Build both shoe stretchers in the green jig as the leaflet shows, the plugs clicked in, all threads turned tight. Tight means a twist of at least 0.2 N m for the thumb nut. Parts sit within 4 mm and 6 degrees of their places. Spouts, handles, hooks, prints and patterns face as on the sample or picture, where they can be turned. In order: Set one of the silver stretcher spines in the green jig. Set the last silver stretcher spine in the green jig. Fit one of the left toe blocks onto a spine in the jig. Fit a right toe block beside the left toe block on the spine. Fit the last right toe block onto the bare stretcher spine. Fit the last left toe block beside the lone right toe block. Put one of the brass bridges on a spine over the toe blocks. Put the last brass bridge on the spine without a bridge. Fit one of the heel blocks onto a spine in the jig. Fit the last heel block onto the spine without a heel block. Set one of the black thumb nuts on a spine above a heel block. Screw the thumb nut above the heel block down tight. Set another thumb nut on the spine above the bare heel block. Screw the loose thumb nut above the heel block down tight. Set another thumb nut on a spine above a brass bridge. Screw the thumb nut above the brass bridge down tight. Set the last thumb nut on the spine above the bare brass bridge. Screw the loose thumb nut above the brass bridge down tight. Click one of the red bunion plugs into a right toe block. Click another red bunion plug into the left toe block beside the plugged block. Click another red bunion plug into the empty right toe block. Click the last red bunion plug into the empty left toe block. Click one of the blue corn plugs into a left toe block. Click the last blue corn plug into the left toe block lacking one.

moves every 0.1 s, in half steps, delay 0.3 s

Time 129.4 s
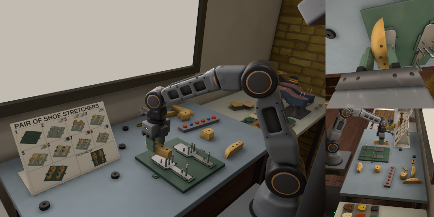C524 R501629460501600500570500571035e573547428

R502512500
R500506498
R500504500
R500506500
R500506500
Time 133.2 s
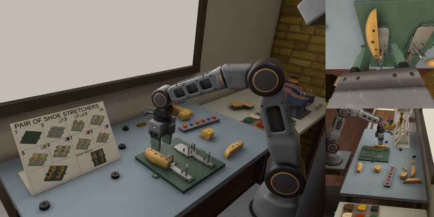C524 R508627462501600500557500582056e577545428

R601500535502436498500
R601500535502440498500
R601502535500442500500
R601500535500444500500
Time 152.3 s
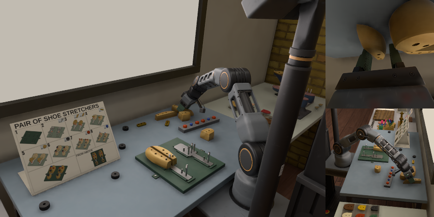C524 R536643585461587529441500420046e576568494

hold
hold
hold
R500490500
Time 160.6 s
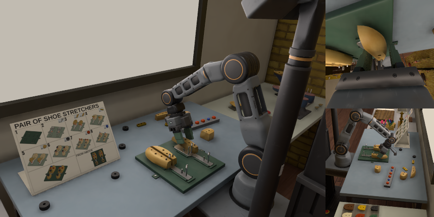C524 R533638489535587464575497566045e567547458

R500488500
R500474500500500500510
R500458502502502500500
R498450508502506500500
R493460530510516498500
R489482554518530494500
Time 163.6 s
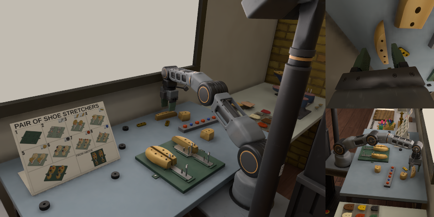C524 R516637572501600500558499418055e557584497

R500534500
R500546500
R500542500
R500526500
R500512500
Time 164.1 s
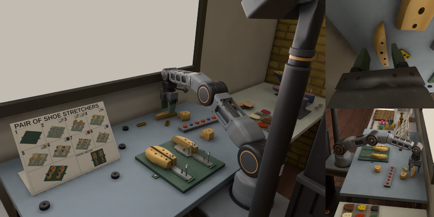C524 R516640572501600500558499418055e556584497

hold
hold
R500498500500500500479
hold
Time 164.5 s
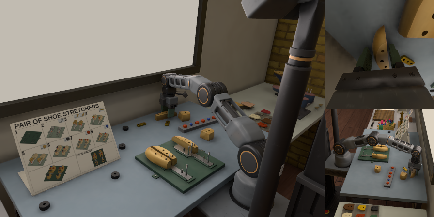C524 R516646572501600500558499418045e556585498

hold
hold
hold
hold
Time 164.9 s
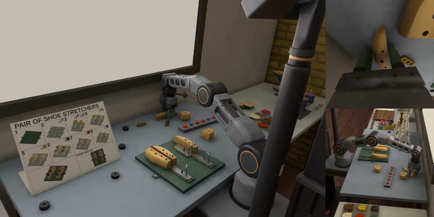C524 R516646572501600500558499418045e556585498

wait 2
R500490500
R500476498
R502446492500496502500
R503422478500488502500
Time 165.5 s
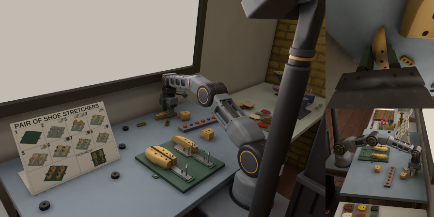C524 R516646572501600500558499418035e556585498

R503410450500476500500
R504416422500462500500
R507440396500448500500
R509468382498440500500
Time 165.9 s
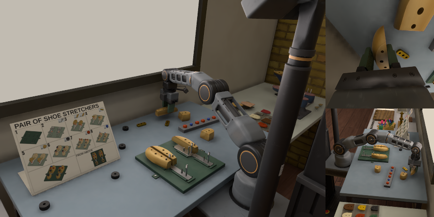C524 R516637570500600500561500420035e557580496

R509490376498436498500
R509496376500434498500
R509498376500434500500
R507500374498432500500
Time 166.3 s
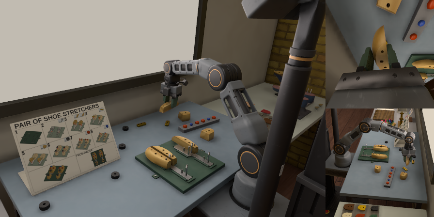C524 R518624551500600500583500445035e562560480

R507500376498430500500
R507500376498428498500
R509500376500428498500
R509502378500426500500
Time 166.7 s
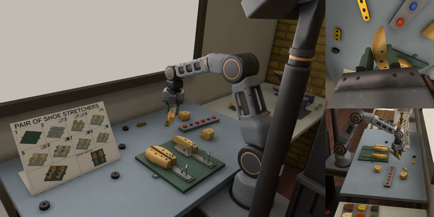C524 R519624525500600501599500489035e570547462

R509500386498428500500
R507502400498434498500
R504514426498452498500
R503526456498470500500
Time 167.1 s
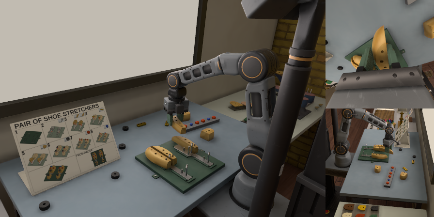C524 R521624500500600501592499540035e579541446

R501528480498486500500
R500520494500494500500
R498512500
hold
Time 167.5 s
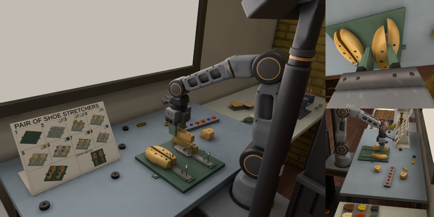C524 R522626484501600501572499569035e585540439

R500500500
hold
hold
R500500500
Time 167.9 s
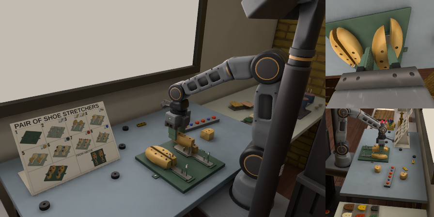C524 R522629484501600501570499571035e584540440

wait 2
R500504500
R500510500
R500510500498502500500
R500506500
R500504500500500500500
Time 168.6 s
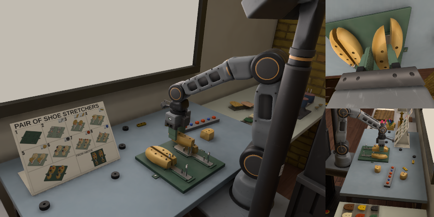C524 R522630483501600501570499571035e584540440

R500506500
R500506500
R500506500
hold
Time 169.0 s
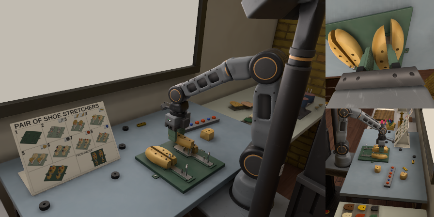C524 R522631484501600500571500571035e583540441

hold
hold
R500506500500498500500
R498514498500496500500
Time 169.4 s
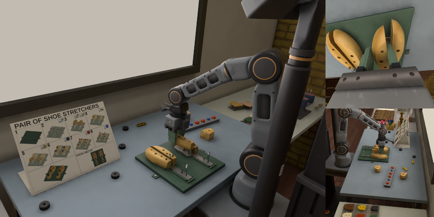C524 R522633483501600500571499571035e582540441

R498516498500496500500
R500514498
R502508500500502500500
R502504502500506500500
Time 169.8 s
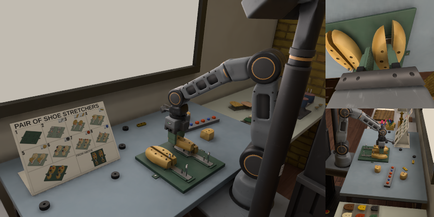C524 R522635483501600500569499572035e582540441

hold
R500504502
R500508500
R500514500
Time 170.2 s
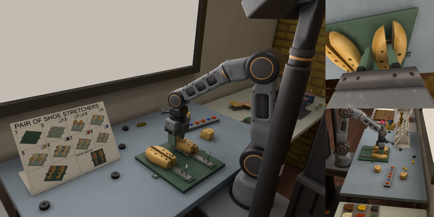C524 R522636483501600500571499571035e581541442

R500516500
R500516500
R500510500
R500506500
